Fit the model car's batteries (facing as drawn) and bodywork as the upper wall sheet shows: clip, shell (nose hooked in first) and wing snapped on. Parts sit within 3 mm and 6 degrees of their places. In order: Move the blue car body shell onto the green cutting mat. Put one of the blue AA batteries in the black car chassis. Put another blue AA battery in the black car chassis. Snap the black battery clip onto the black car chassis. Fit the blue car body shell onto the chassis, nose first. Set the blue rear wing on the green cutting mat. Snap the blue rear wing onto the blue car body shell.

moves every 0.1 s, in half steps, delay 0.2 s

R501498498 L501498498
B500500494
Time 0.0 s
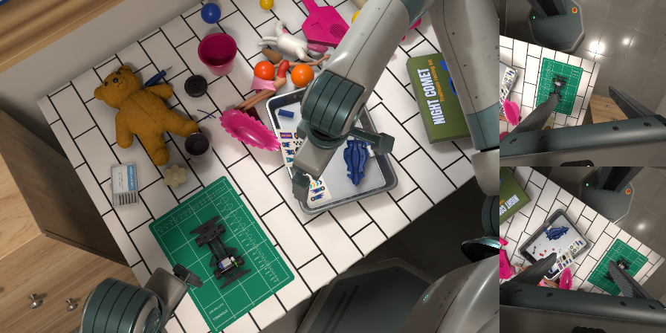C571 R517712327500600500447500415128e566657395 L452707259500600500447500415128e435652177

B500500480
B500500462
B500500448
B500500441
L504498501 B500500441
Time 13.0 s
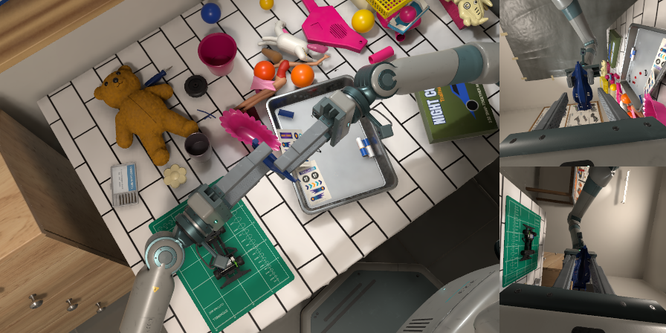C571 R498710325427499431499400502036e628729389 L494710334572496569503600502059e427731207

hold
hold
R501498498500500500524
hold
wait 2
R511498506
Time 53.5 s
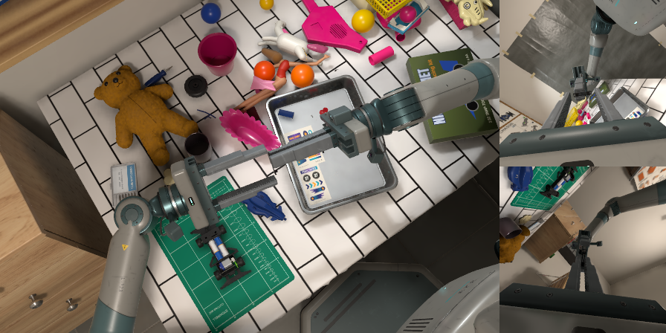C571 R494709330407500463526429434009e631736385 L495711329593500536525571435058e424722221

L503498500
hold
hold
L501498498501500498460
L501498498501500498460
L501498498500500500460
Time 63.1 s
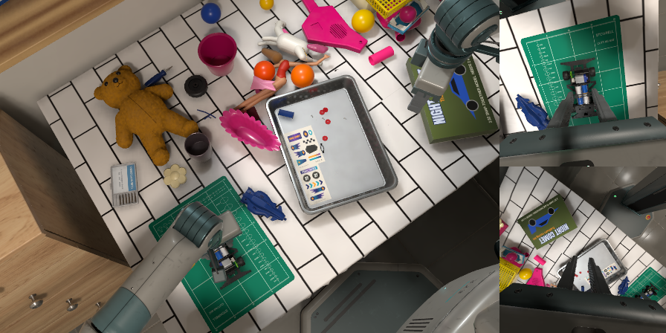C571 R567714362500600500455500411027e640675394 L462770298499600501414500449045e419693225

hold
hold
hold
L500500497500500500526
hold
hold
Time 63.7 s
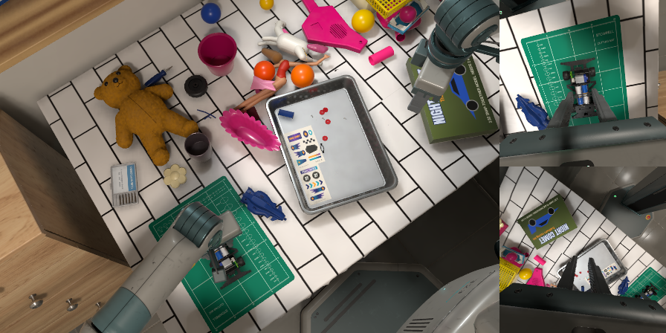C571 R567714362500600500455500411027e640675394 L462770298499600501414500449045e419693225

hold
L501492498
L501472498
L503450502500496500500
L510430510500488500500
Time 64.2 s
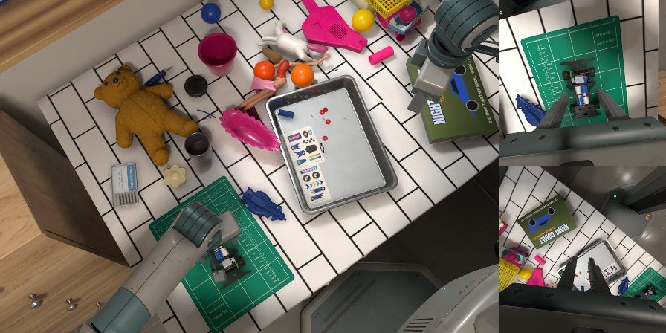C571 R567714362500600500455500411027e640675394 L462770298499600501414500449071e419693225

L525432527500478500500
L545450553500468500500
L562474573498464499500e527480606
L571490588498460499500
L571498588500460500500
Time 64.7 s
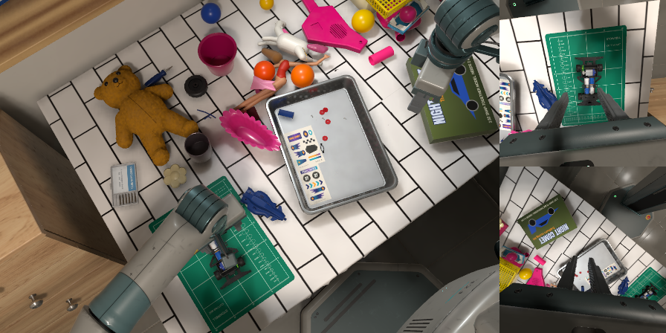C571 R567714361500600500455500411027e640675394 L467758304499600501422500437071e420687231

L569504581500464500500
L559508568500468500500
L544516551501476498500
L528520532503482500500
hold
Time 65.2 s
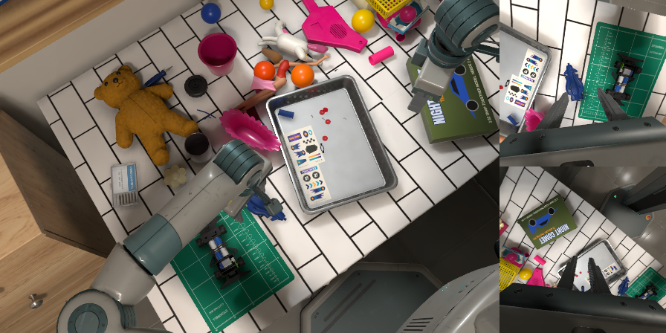C571 R567714362500600500455500411027e640675394 L482758323499600499442499418071e429686255

hold
hold
hold
hold
hold
hold
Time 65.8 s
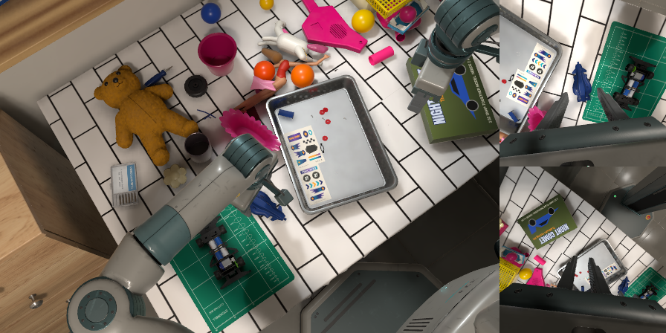C571 R567714362500600500455500411027e640675394 L484760326499600500447500415071e431688260

L500522500501500498500
L502544501
L500556500501498498500
L500552500
L501540498
L501528498
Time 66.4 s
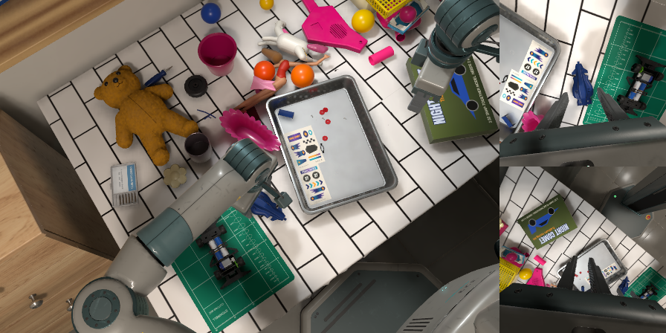C571 R567714362500600500455500411027e640675394 L484768326500600500448501415071e431692260

hold
hold
L500500497
hold
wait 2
L500498497501500498477
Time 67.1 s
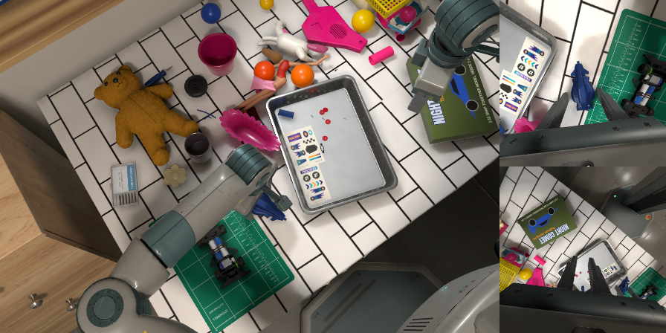C571 R567714362500600500455500411027e640675394 L484773326500600501448501415071e431696260

hold
hold
L501498498
hold
hold
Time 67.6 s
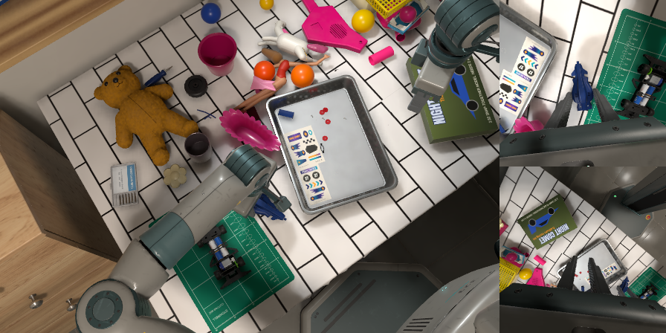C571 R567714362500600500455500411027e640675394 L484773326501600501448501415051e431696259

L500476497500500500497
L498454496500498500500
L496434489497488500500
L490432480494478498500
L481444463492468497500e485464473
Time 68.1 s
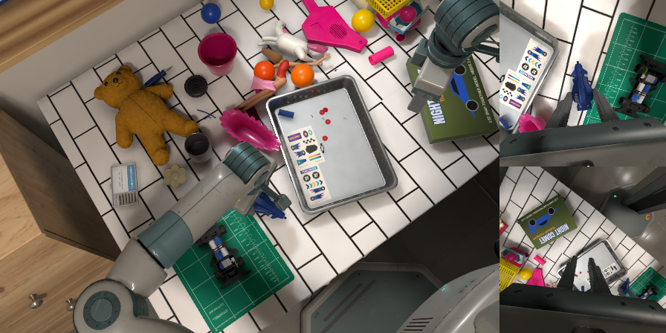C571 R567714362500600500455500411027e640675394 L484768326501600501449501414050e431694259

Re497498500 L470462444491462495500e478474453
L461478429490458497500
L457492424490458497500
L457496424490458497500
L457498424488460499500
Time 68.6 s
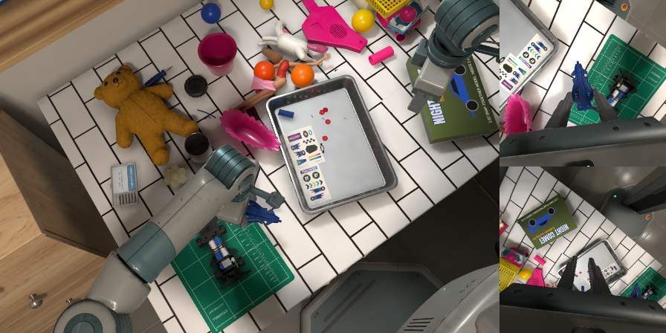C571 R567714362500600500455500411027e640674394 L478759316503600496473497404050e427687252

L457498424487460497500
L457498424488460499500
L461498429488462499500
L465498438489464501500
L479498459490456503500e494492468
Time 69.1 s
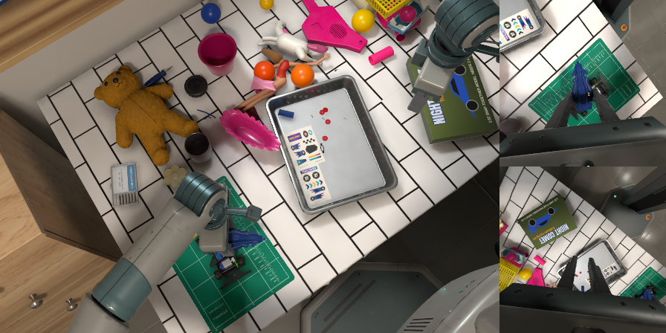C571 R567714362500600500455500411027e640674394 L469758300508599489504489401050e421687235

L490498480492442507500e498486486
L499498494493418512500
L501498498491398515500
L501498498489386517500
L500498497489382517500
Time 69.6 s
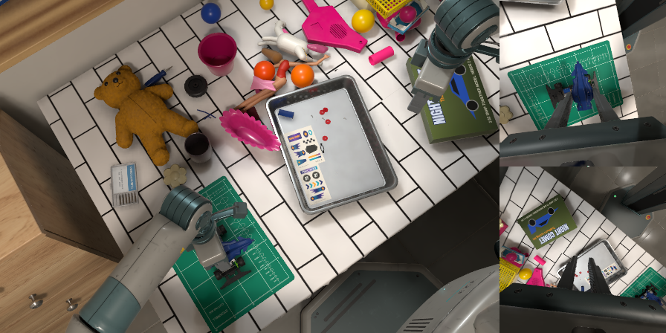C571 R567714362500600500455500411027e640675394 L465758293509599486548484414050e420685227

L500500497489380517500e500490503
L500498500491380515500
L500498500491382515500
L501500498491384515500e502484501
L500500497491398515500
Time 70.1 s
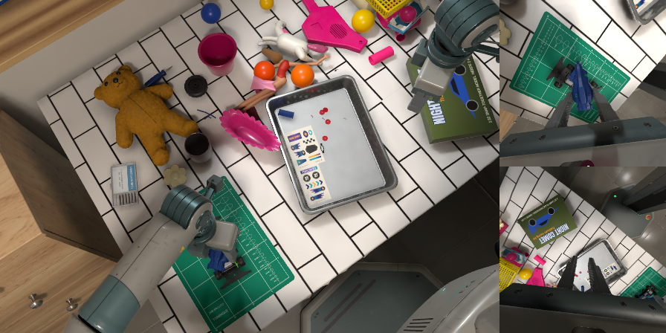C571 R566714362500600500455500411027e640674394 L465758293509599486599489487050e420683227

L501500498493416512500
L502510497495448509500
L504520495
L502520494
hold
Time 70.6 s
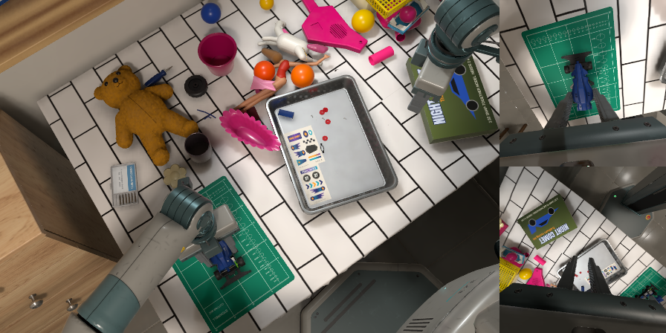C571 R567714362500600500455500411027e640675394 L465760293508599486587500550050e420681228

hold
hold
hold
hold
L501500498500500500493
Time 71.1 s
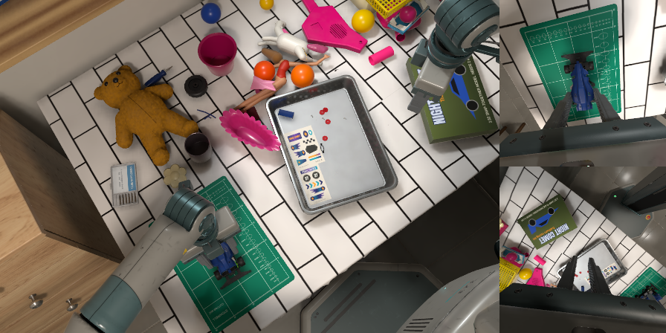C571 R567714362500600500455500411027e640675394 L465762292508599486586500551054e420682228

hold
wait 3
L500508500
L500518500500498500500
L500520500
L500516500
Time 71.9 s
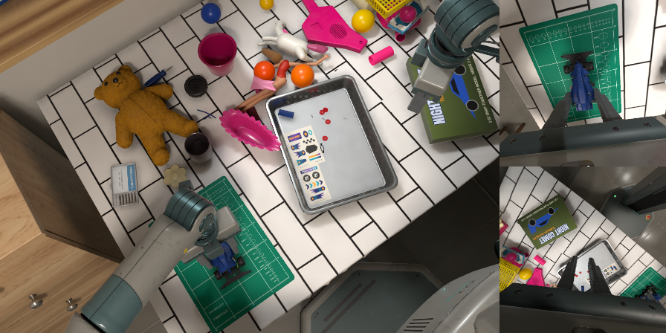C571 R567714362500600500455500411027e640675394 L465763293508599486586500551056e420683228

L501510498500500500500
L501508498
L500504497
L500502497
hold
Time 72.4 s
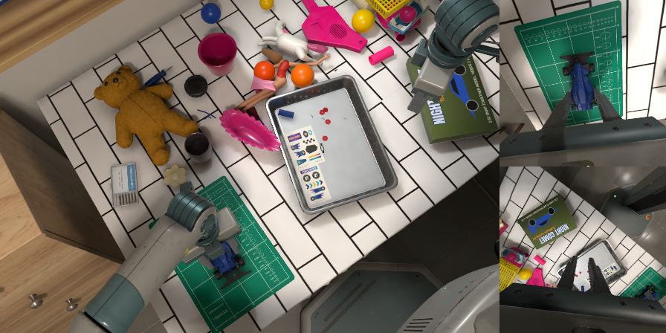C571 R567714362500600500455500411027e640675394 L465766293508599486586500552056e420685229

hold
L501498498502500501500
hold
L501498498505500504500
L500498500506500505500
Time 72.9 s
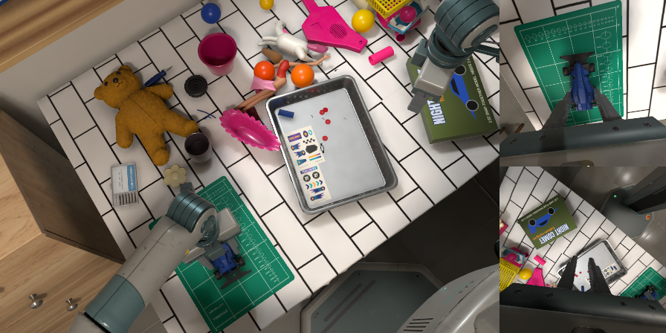C571 R567714362500600500455500411027e640675394 L465766293508599486586500551056e420685228

L500500500509500505500
L500502500508500503500
L500504500508500503500
L500504500505500504500
L500504500505500504500
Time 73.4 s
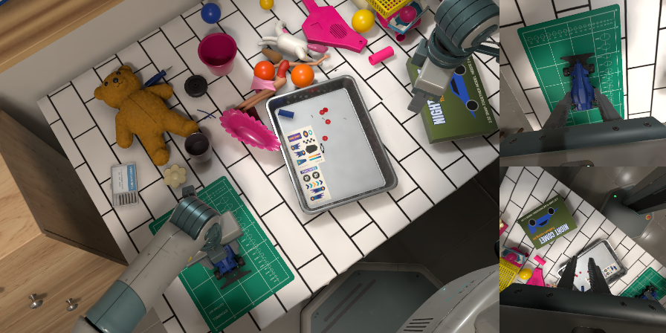C571 R567714362500600500455500411027e640675394 L465767293505599491586500552056e420685227

hold
L498502499503500502500
L498502499
L500502500503500502500
L500500500
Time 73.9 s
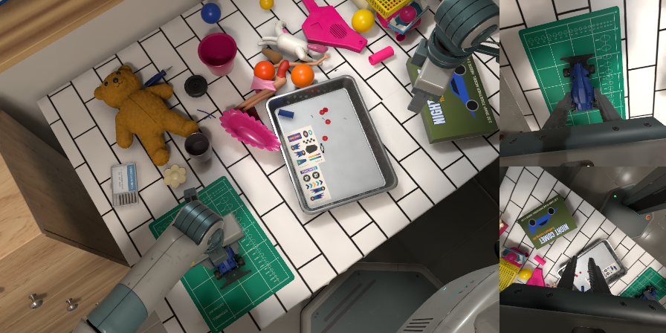C571 R567714362500600500455500411027e640675394 L465768293503600494586501551056e420686226

L500500500
L500502500503500500500
L500502500
L500502500502500501500
hold
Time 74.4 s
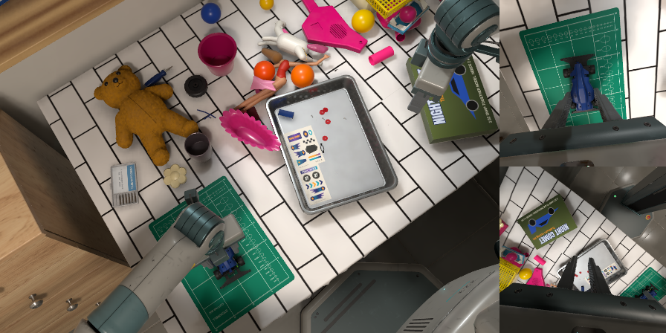C571 R567714362500600500455500411027e640675394 L465768294502600496586500552056e419686225

hold
hold
hold
hold
hold
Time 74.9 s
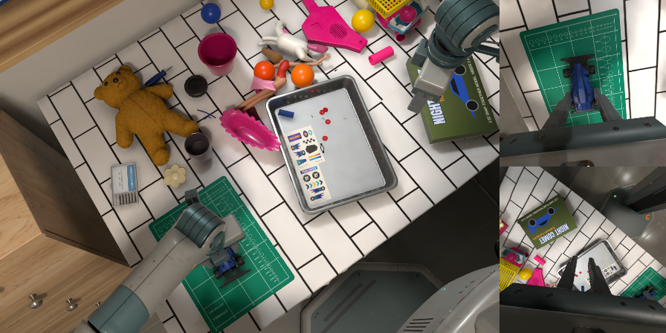C571 R567714362500600500455500411027e640675394 L465768294502600496586501552056e419686225

hold
L501504498502500501500
L501506498504500501500
L500510497
L500512497
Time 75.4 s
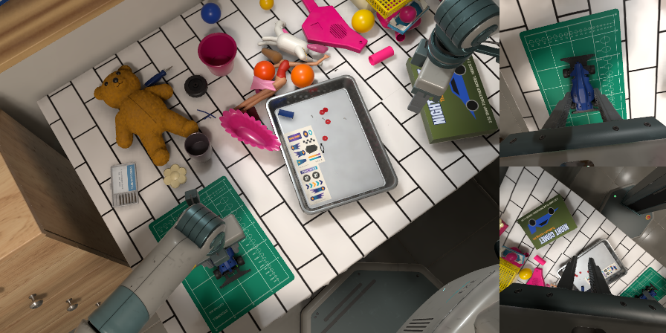C571 R567714362500600500455500411027e640675394 L465769294501600497586501552056e419686225

L500514497
L500516497
hold
hold
L501506496
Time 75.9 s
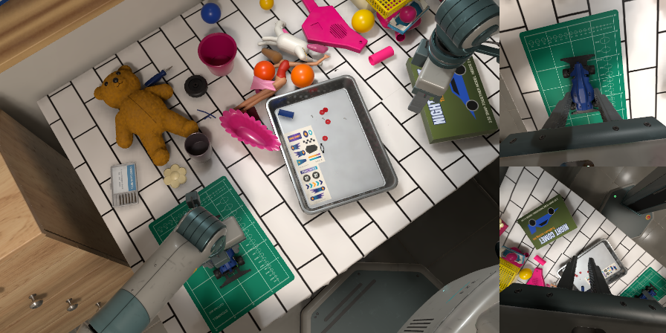C571 R567714361500600500455500411027e640675394 L465769294501600498586500551056e419687224

L501498496
L501494496
L500492497
L500492497
L500492497
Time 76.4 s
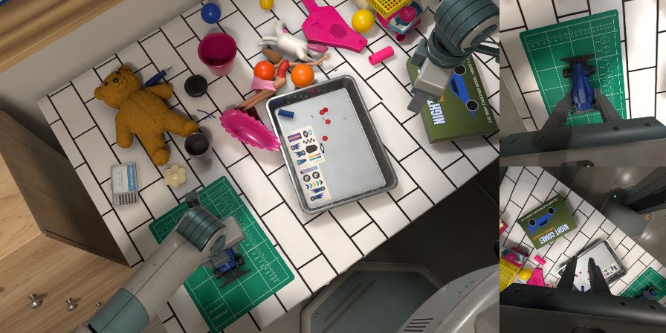C571 R566714362500600500455500411027e640675394 L465769294501600498586500551056e419687224

hold
hold
L500496500
hold
hold
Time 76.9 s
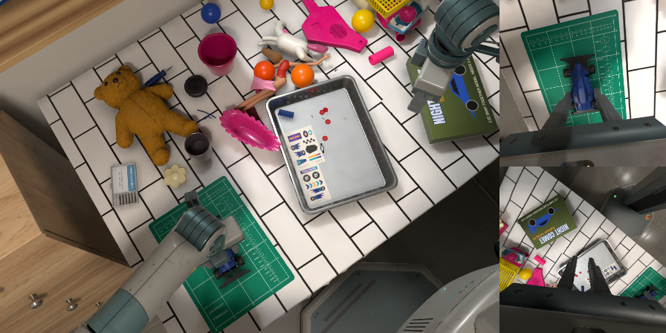C571 R566714362500600500455500411027e640675394 L464768294501600498586500552056e419686224

hold
hold
L501502498
L501504498
L501506498
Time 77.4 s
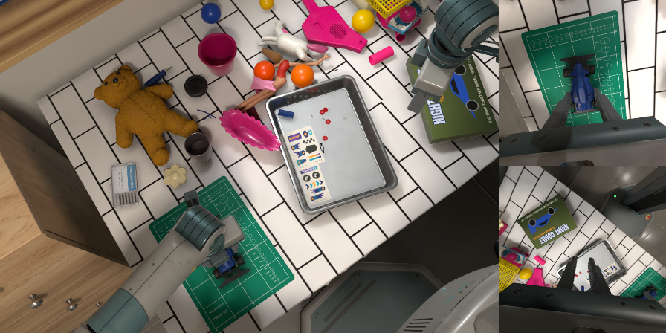C571 R567714362500600500455500411027e640675394 L464768294501600498586500552056e419686224

L501504498
hold
hold
L500500497
hold
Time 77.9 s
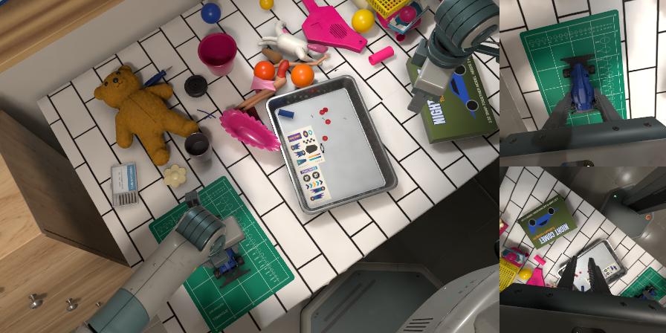C571 R567714362500600500455500411027e640675394 L465769294501600498586500552056e419687224

hold
hold
hold
hold
L501500498500500500513
hold
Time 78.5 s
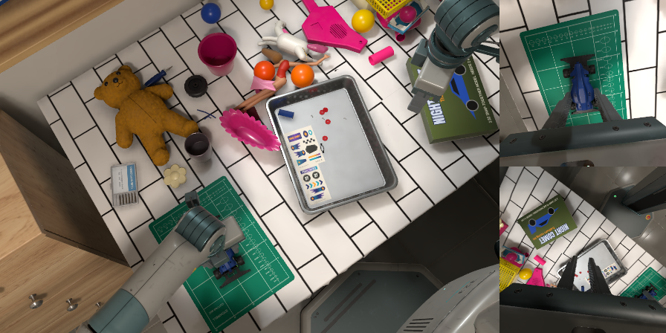C571 R567714362500600500455500411027e640675394 L464769294501600498586500552056e419687224

hold
hold
L501486498
L501462498e502474501
L506440515502494501500
L520432543500486503500
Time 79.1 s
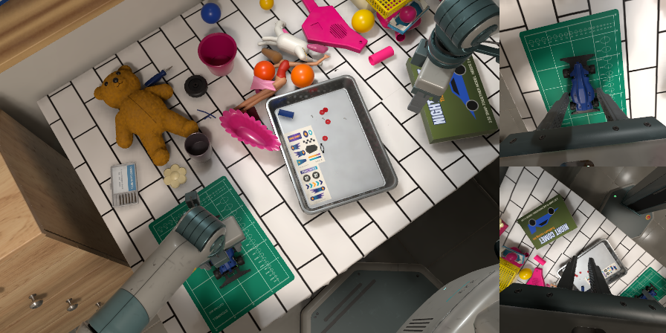C571 R566714362500600500455500411027e640675394 L465769294501600498586500552069e419687224

L535442575499478502500
L546466601500474500500
L552486616500472500500
L556498621502472501500e545496628
L557498622502470501500e552498626
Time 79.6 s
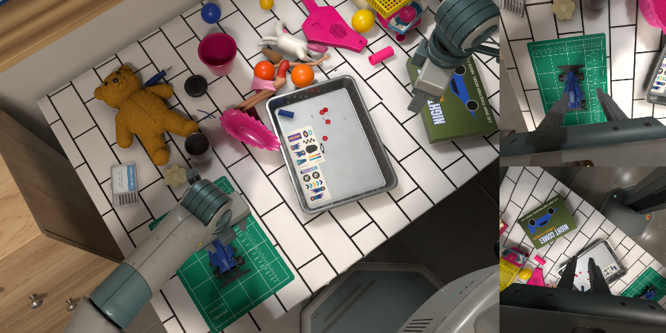C571 R567714362500600500455500411027e640675394 L469757305501600498579501561069e422679236

L557498622503470502500e558498621
L556500624504470501500e563504614
L556500624504470501500
L556502624503470500500
L556500624503472500500
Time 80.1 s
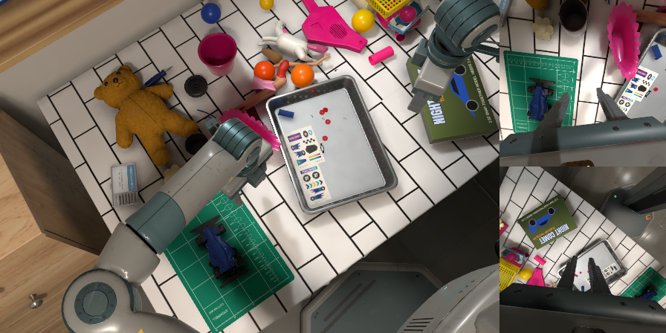C571 R567714362500600500455500411027e640674394 L482757333500600498563501577069e434679264

L556500624504472501500
L554500623503470502500
L554500620503470502500
L552502616503472502500
L544506600504476501500
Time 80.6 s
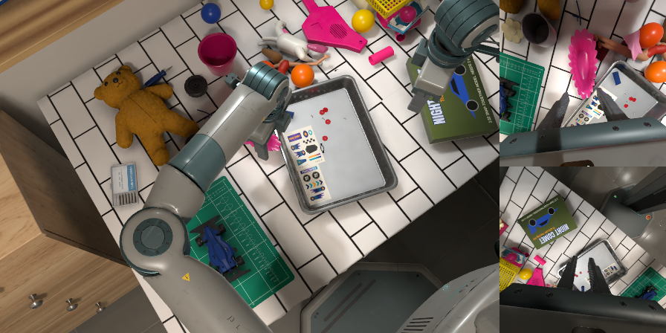C571 R567714362500600500455500411027e640674394 L494757361501600498544501590069e453681288

L533516576504482501500
L519520547504488501500
L507514523
hold
hold
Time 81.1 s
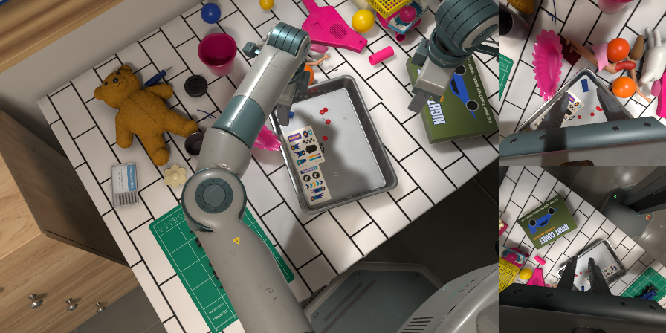C571 R567714362500600500455500411027e639674394 L504760381501600499528501596069e473684302

hold
hold
hold
hold
L500498497500498500460
L500498497500498500460
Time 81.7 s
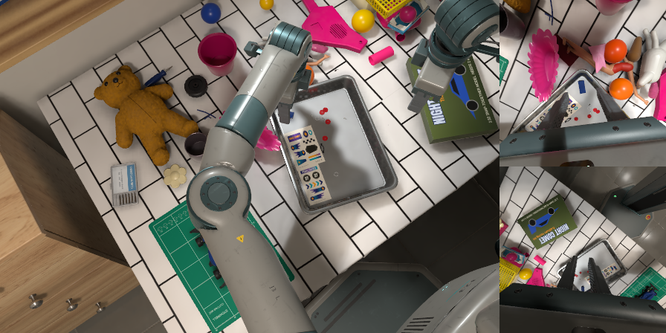C571 R567714362500600500455500411027e640674394 L504760383500600500528500596069e474685303

L500498497500500500473
hold
L501508496
L501528496
L501546496
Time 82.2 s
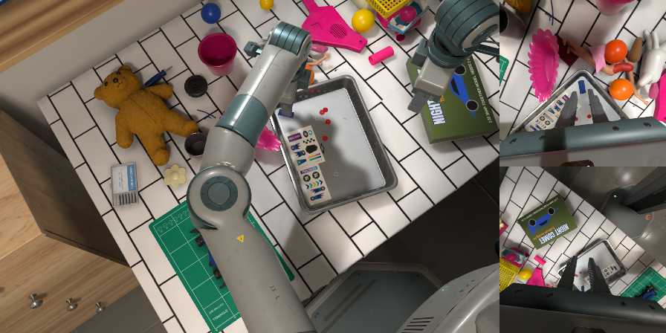C571 R567714362500600500455500411027e640674394 L504760383500600500527500596027e474685303

L501550496500498500500
L501542496
L501532496
L500520497
hold
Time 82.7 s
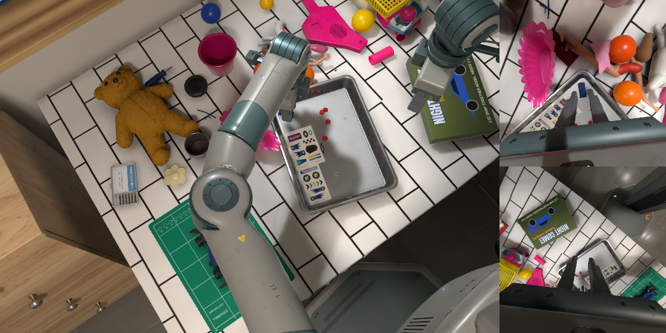C571 R567714362500600500455500411027e640674394 L504769382500600500527500596027e474690303

L500502497
hold
hold
hold
hold
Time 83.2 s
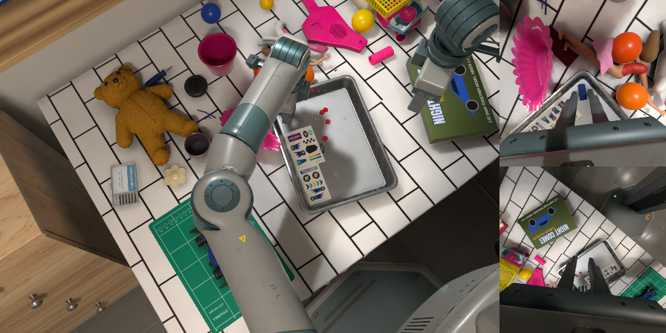C571 R567714362500600500455500411027e640674394 L504772382500600500527500596027e474692303

hold
L501496496
hold
hold
hold
L500498497500500500473
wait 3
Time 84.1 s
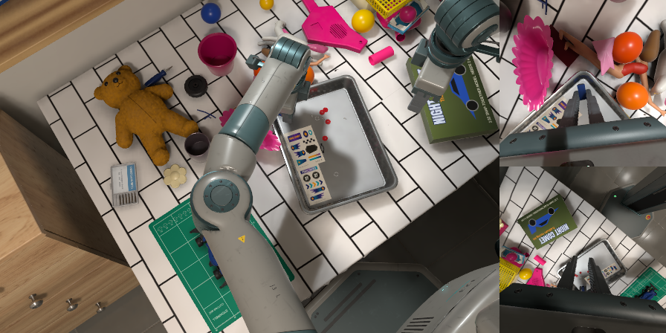C571 R567714362500600500455500411027e640674394 L504772382500600500527500596018e474692303

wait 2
L501474498
L501448496
L497420480500496500500
L491412455500494500500
L484434422500490500500
L479464393498488499500
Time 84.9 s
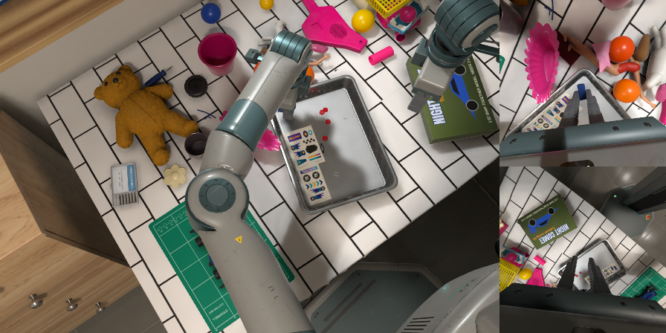C571 R567714362500600500455500411027e640674394 L504763381500600500525500597018e473687302

L476490373498488499500
L476498368498488499500
L477502366498488499500
L477502366497486498500
L474502366497486498500
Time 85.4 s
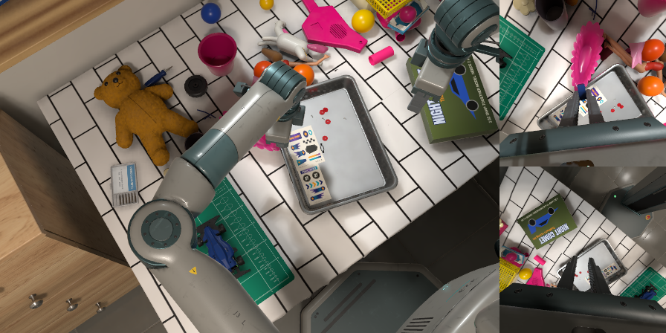C571 R566714362500600500455500411027e640674394 L499757357499600501517499598018e454679288

L476504368496486499500e435490417
L477518376497488500500
L482536393497488500500
L487556425
L493566460498494499500
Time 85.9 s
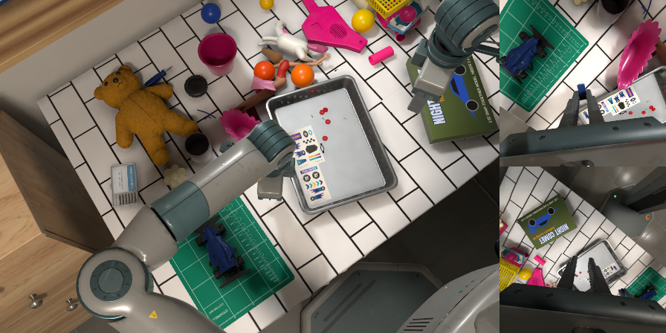C571 R567714362500600500455500411027e640674394 L494758329499600501507499600018e438677269

L497558485
L501542496
L501526498
L501516498
L500508497
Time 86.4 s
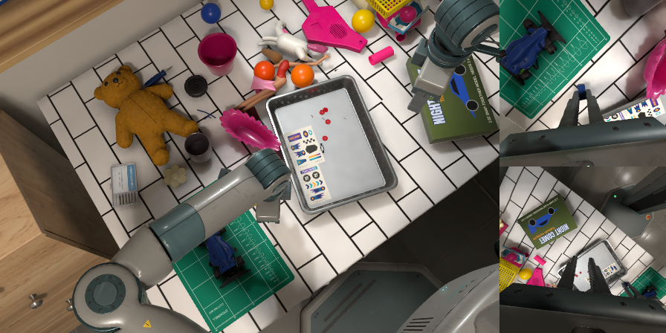C571 R567714362500600500455500411027e640675394 L493771322500600500504500600018e434684264

hold
hold
hold
L500498497500500500535
hold
hold
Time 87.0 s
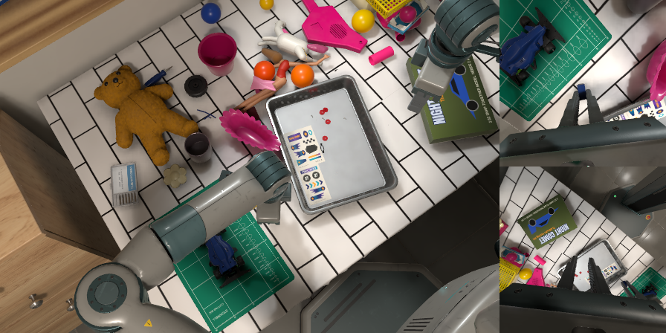C571 R567714362500600500455500411027e640674394 L493772322500600500504500600018e434686264

hold
L501494498
L501476498
L501458498500502500500
L500452497500510500500
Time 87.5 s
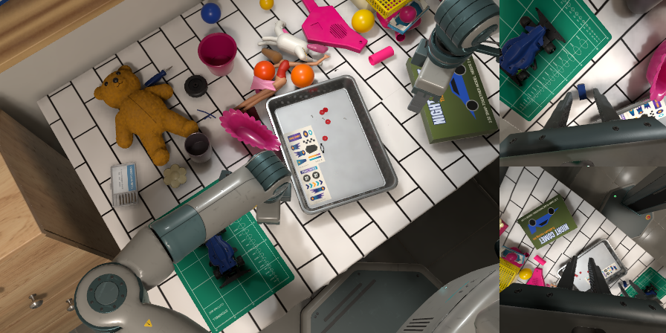C571 R567714362500600500455500411027e640674394 L493772322500600500504500600053e434686264

L500456497500522500500
L497462498500532500500
L496466499500538500500e498474493
L491476498500538500500
L488486496500538500500
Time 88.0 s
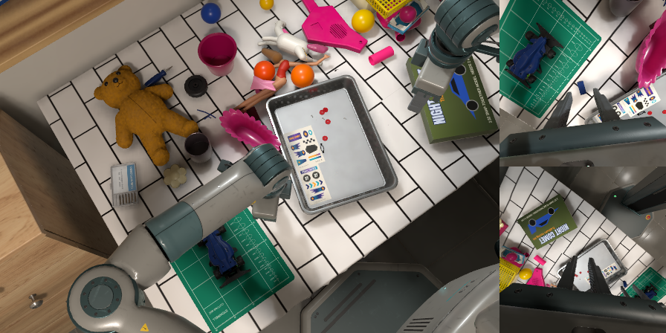C571 R567714362500600500455500411027e640674394 L492763322500600500518500598053e433681263

L490494497500548500500
L494496498500564500500
L498498499500588500500
L500498497500606500500
L500500497500618500500e497506498
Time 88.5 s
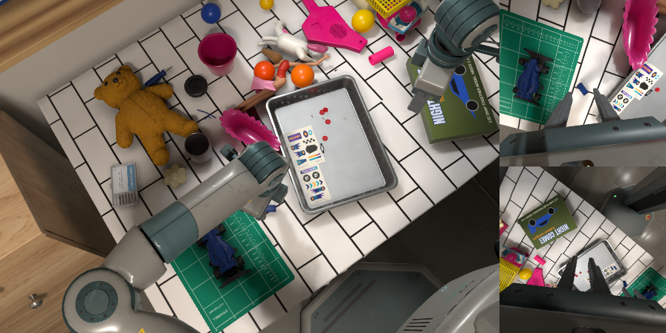C571 R567714362500600500455500411027e640675394 L491760322500600500554500584053e433678262

L500500497500620500500
L500498497500608500500
L501498498500588500500
L501498498501554498500
hold
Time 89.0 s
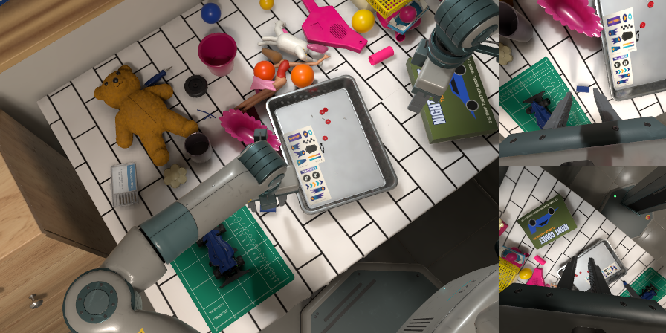C571 R567714362500600500455500411027e640674394 L491760322500600500599500514053e433679262

hold
hold
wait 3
L498522496
L498542496499498502500e502520507
L499556494
